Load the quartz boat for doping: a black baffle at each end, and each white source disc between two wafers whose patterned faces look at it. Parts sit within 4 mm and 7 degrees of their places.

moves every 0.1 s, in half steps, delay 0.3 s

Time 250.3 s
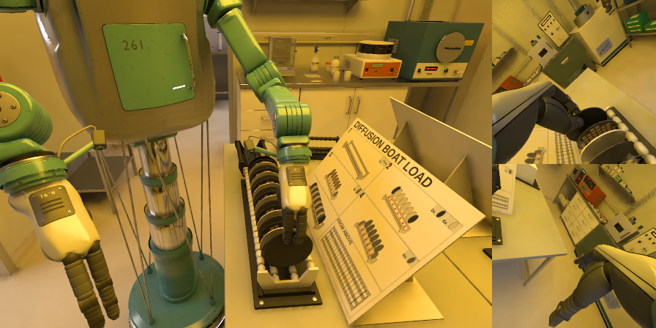C530 R451574304500600500564500423096t515488623i521606624m504606625e370493324 L522591341501600492493508599000t515460624i521446625m504446625e516541441

L499520499511502500500
L501516496523500500500
L500510494530500501500
L500506494528500503500
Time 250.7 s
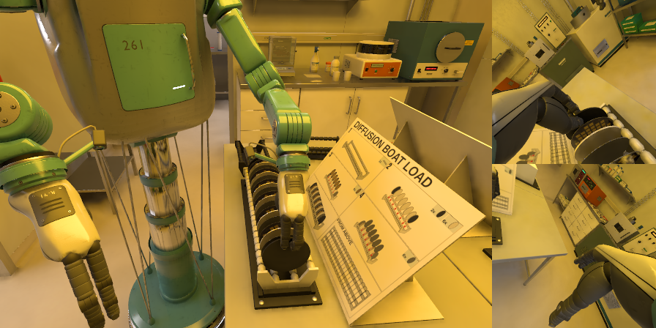C530 R451574304500600500564500423096t515488623i521606624m504606625e370493324 L522596342500600495495505600000t515460624i521446625m504446625e514540439

L500502497517500500500
hold
hold
hold
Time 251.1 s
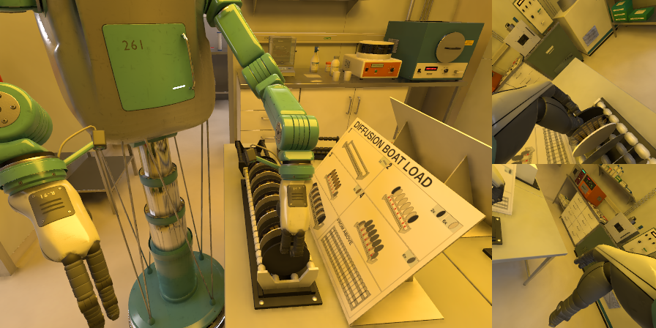C530 R451574304500600500564500423096t515488623i521606624m504606625e370493324 L521597341499599513496487599000t515460624i521446625m504447625e512534429

L500502500t500493498i500505498
Lt500498499i500502499m500501499
L500500500501500501500t500501500i500499500m500499500
Lt500501500i500498500m500498500
Lt500501500i500497500m500497500
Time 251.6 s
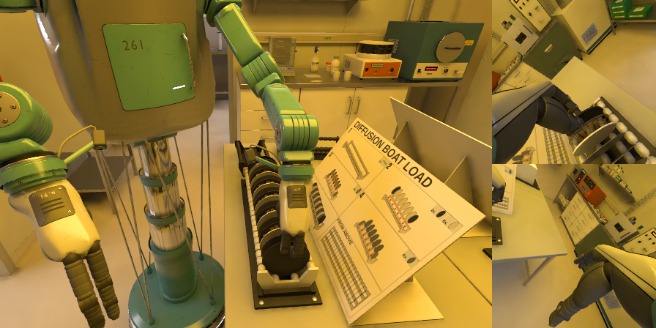C530 R451574304500600500564500423096t515488623i521606624m504606625e370493324 L522598341500599513495487599000t514461624i521447625m504447625e512534429

Lt500502500i500497500m500497500
Lt500503500
hold
Lt500504500
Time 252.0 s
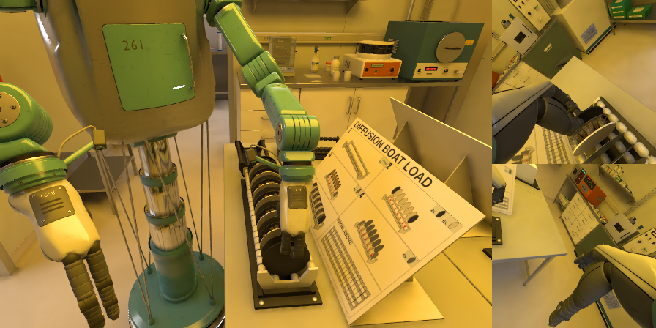C530 R451574304500600500564500423096t515488623i521606624m504606625e370493324 L522598341499599514496486599003t515462624i521444625m504444625e512533428

L500500500
Lt500504500
L500500497t500504501
Lt500505501
L500494500
L500484500t500503501
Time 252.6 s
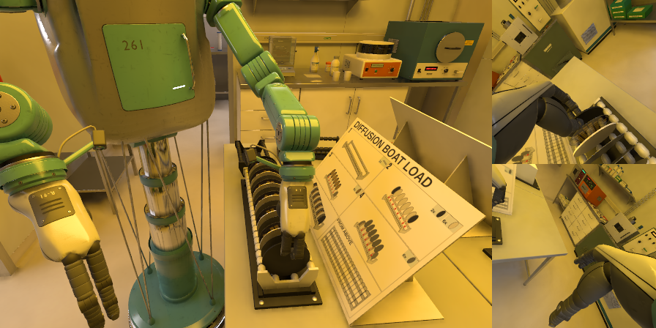C530 R451574304500600500564500423096t515488623i521606624m504606625e370493324 L522597341499599514496486599005t515463623i521442625m504443625e512533428

L501466501
L500450500t500501501
L500450500t500498500m500499500
L500460500
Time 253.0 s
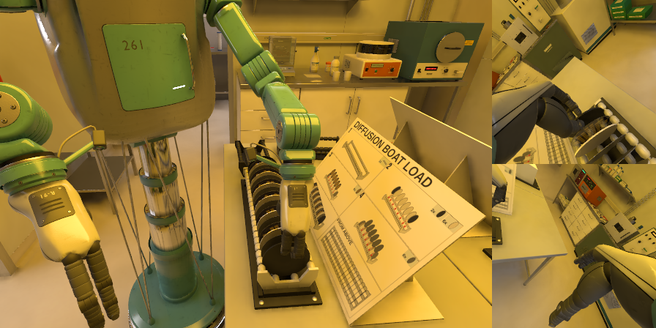C530 R451574304500600500564500423096t515488623i521606624m504606625e370493324 L521595341499599514496486599009t515467624i521442625m504443625e513533428

L500476500
L500490500
Li500499500
hold
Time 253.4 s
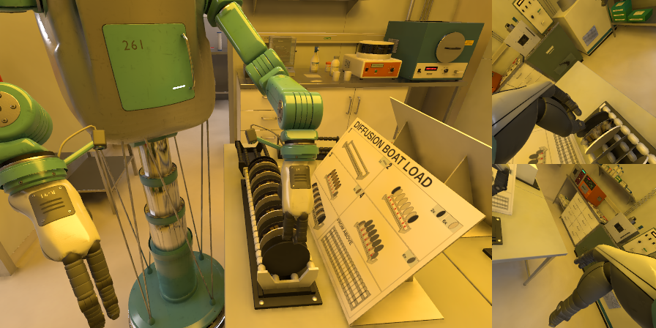C530 R451574304500600500564500423096t515488623i521606624m504606625e370493324 L522585341499599514496486599008t515466625i521442625m504442625e516532430

hold
L500486500t501505499i500494500m500494500
L500468500t501511499i500489500m500489500
L496448504499500499500t500516500i500484500m500484500
L487432513496500499500t500518500i500483500m500483500
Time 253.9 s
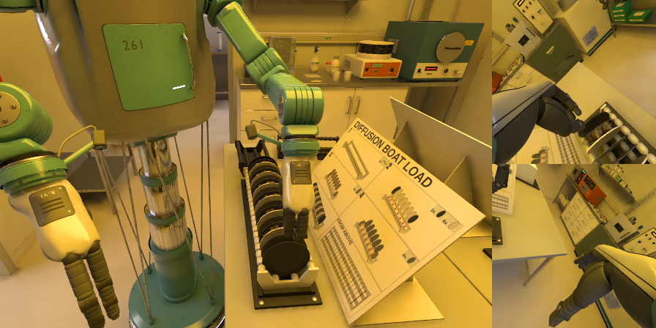C530 R451574304500600500564500423096t515488623i521606624m504606625e370493324 L521585341499599514496486599009t515465625i521441625m504442625e516531430

L475422529492500500500t500518500i500482500m500482500
L464418543489500500500t500518500i500482500m501482500
L459428547487500502500t500518500i500482500m501482500
L461442543489500500500t500516500i500484500m500482500
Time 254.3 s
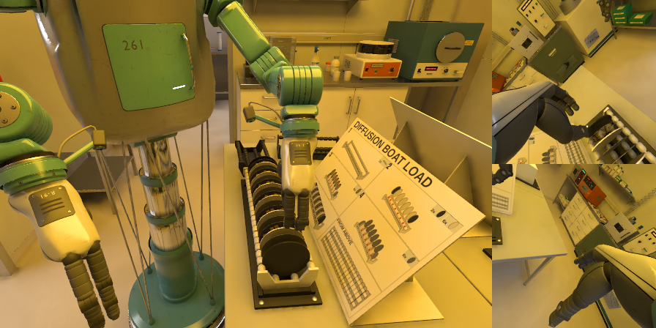C530 R451574304500600500564500423096t515488623i521606624m504606625e370493324 L520572343500599511495489599044t515483624i521423625m504423625e520532434

L469460531492500500500t500516499i500489500m500485500
L480474520496500501500i500494500
L490486510499500501500i500496499
hold
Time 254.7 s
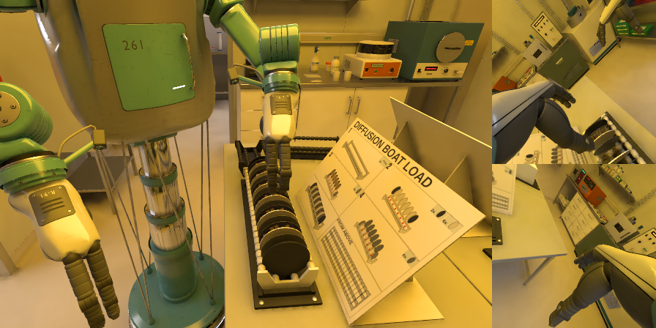C530 R451574304500600500564500423096t515488623i521606624m504606625e370493324 L511557352501600501495499600089t515505624i521400625m504400625e523535442

hold
L500500500
hold
hold
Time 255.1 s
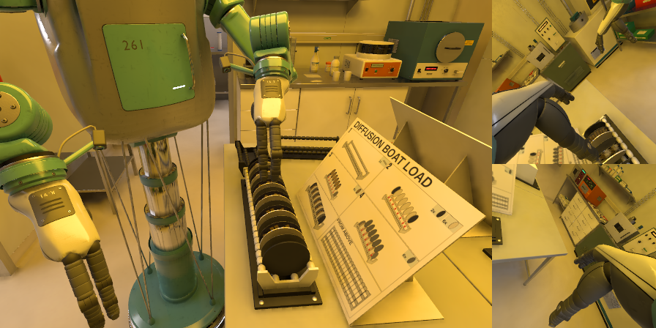C530 R451574304500600500564500423096t515488623i521606624m504606625e370493324 L510555353500600500495500600096t515512623i521395625m504394625e523536442

hold
hold
hold
hold
